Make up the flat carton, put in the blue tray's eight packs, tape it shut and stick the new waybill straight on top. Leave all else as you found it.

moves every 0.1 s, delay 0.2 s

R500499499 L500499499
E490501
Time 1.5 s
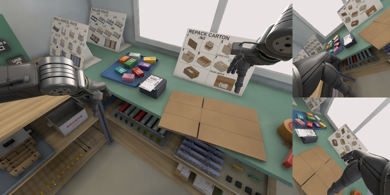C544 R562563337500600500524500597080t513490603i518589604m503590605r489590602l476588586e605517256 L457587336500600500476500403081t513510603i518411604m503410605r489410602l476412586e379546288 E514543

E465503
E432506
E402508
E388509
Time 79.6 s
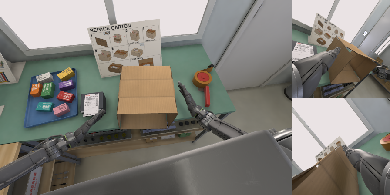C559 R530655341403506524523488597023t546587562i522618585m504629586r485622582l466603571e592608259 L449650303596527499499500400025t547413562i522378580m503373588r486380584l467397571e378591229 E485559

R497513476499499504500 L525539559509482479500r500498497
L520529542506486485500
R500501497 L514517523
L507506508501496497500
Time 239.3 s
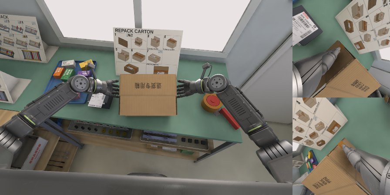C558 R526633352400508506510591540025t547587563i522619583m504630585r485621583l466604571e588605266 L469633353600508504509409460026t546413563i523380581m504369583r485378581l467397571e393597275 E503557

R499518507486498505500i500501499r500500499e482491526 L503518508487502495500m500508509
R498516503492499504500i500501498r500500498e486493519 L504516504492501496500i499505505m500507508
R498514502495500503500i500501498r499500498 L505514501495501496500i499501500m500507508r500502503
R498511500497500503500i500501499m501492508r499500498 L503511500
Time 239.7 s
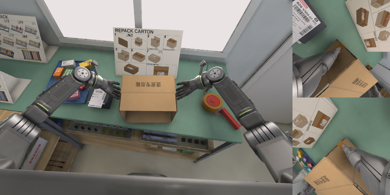C558 R528640357400503502503599514024t547587563i523619583m504629585r485620585l466604571e582601277 L468640358600503499502401486025t546413563i523381583m504370584r485379583l467397571e402598283 E503557

R500506500m501492509r499500498 L501507500498500497500i500499498
R504503499r500500497 L495504500i500499498
R512501499499500503500r499501495e502495505 L488501499i500499498
R518501498502500503500r500501497e507494502 L482501498502500498500i500499497m500507506r500501501
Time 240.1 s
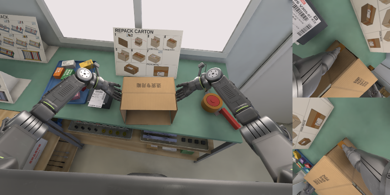C558 R529644358400502501503600509025t547587563i523621581m504629586r485619585l466604571e580600281 L468644359600501499501400491024t546413563i523382584m504371585r485380584l467397571e405599286 E503557

R523502496506501501500m500493506r500502498 L477502496506499499500i500497496m500504504r500498497
R522505492514502500500m499501498r500502500 L479506493513498500500m500499498r500497497
R515509487523503498500m499507493 L485509488522497502500m500495495r500497497
R507512483530504497500r500500501 L494513484530496503500m500495495
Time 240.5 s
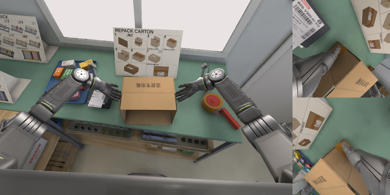C558 R533644358400500501501599511021t547587563i523621581m505621594r485621581l466604571e582599280 L464644359600500499500401489021t546413563i522382585m504377592r485381585l467397571e404599285 E503557

R501514481535505496500m500505495 L499515481536496503500r500499499
R498515480538505496500 L502516480538495503500r500499498
R497517480539505496500 L502516480539495503500m500500499
R497517481539505496500 L503517481539494503500
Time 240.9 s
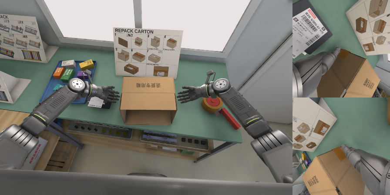C558 R536648354400503505504592538025t547587563i523621581m504628587r485622582l466604571e587604269 L460648355600502502503408462024t546413563i522382584m504372586r485378582l467397571e399603275 E503557

R497517481539506496500 L503517481539494504500r500499499
R497518481539506497500 L503518481538494504500
R497519480539506496500 L503518480538494504500
R497519480538506496500 L503519480538494504500r500498498
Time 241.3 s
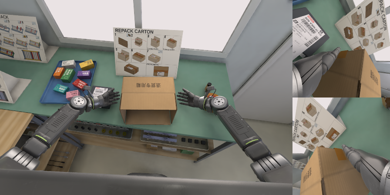C557 R535654348401504512512564576025t547587563i523621581m504629586r485622582l466604571e582615252 L461654350600503509509436424024t546413563i522382584m504372586r485379583l467397571e404614257 E503557

R496519480538506496500 L503519480539494503500
R496519480539506496500 L503520480539494503500
R496519480539506497500 L504519480539494503500
R496516483534505497500 L505516482534495503500
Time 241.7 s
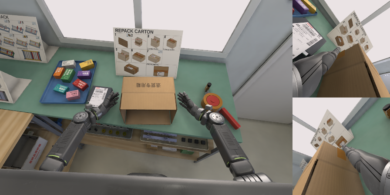C557 R535659343402503518518532593025t547587563i523621581m504629586r485622582l466604571e570621246 L462659345599502514514468406024t546413563i522381584m504372585r485378581l467397571e417621249 E503557

R496510489523504498500 L504510488523496501500
L503504494
hold
hold
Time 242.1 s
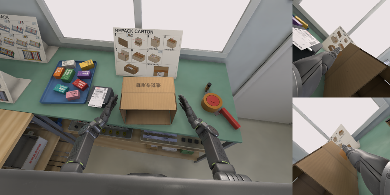C557 R534664338403499524524495597025t547587563i523621581m504629586r485622582l466604571e558623248 L462664340598499520520505402024t546413563i522381584m504372585r485378581l467397571e432624250 E503557

hold
R489499499 L511499499
R479500499 L521499499i500500499
R473500499 L528499499
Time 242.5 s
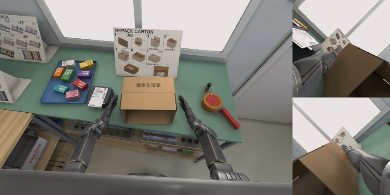C557 R533665338403498525525491596025t547587563i523621581m504629586r485622582l466604571e557623249 L463665339598497521521508403024t546413563i522381584m504372585r485378581l467397571e433624250 E503557

R474499499 L527499499
R479496499499500500500 L521497499i500500499
R484492499498500500500 L516493499498500500500i501496496e502501492
R490486499495499500500e503502483 L510485499496500501500
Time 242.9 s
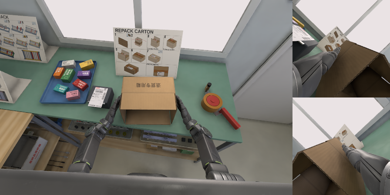C557 R527665338403498525525491596025t547587563i523621581m504629586r485622582l466604571e553624248 L470665339598497521521508403023t546413563i522383586m504372585r485378581l467397571e437625250 E503557

R493478499493499500500m500499501e510502478 L507478499492501501500i501497496m500501501
R496471500487499500500e525500474 L504470500486501500500m500502503r500501500
R497466502480499500500i500498502m501497504r501499501e541496475 L504466502480502500500m500503504e455494480
R498463504472499501500m501496505r501498502e565487486 L504462505473502500500i501503502e427484496
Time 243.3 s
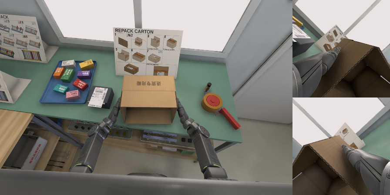C558 R523662338403500525525496597027t547587563i522622580m503632582r485623580l466604571e553625243 L473662339598499522522504403026t546413563i522379581m504369583r485377581l467397571e437625245 E503557

R497462505468498502500i500497504e588474506 L506462506468503499500i501500499m499502503e397465525
R497467505469498502500i500497504r501497503e592462525 L507467506469503498500i501500498r499501501
R498474504472497503500m501494507e583456539 L506475504472504498500i501500498m500503504r499500500
R499480504475496503500r501497504e564456542 L503481503475504498500i502501499m500504505r499502501
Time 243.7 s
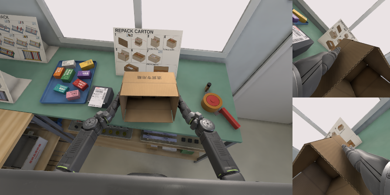C557 R523651341403506525526521594028t547587563i522623578m503632581r485624579l466604571e569622238 L474651342598506520521479404026t546413563i522379581m504369583r485378582l467397571e417621243 E503557

R500482506474495504500i500495506r501495507e543462541 L499484505473505498500i502504502r500502502
R501483509469494504500i500494507m501491511 L495485509468506497500i502503502m500505507r500503502
R502485513465493506500i500494507m501490512 L494487513464507496500i502502500m500506507r500503502
R503488516462493507500i500493507m500491510r500494507 L494489517461508495500m500506508r500503502
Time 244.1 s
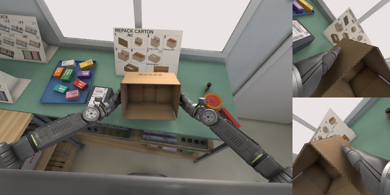C558 R524645342403511522524548584029t547587563i523624577m504633580r485625578l466604571e594608248 L475644343598509517519452414028t546413563i522377579m504367581r485376579l467397571e390598268 E503557

R504494519461493508500i499494506m500490510 L495494521461508494500m500507508r500502501
R505500521461493509500m500491509r500495505 L496499524461508492500i500501501m500507508r500502500e519486532
R505505522463494510500i499496504m500491509r500496504 L498504525462507492500i499499500m500508509r500500498e526505524
R505509522465495511500 L499509524464506491500i499499500e533520520
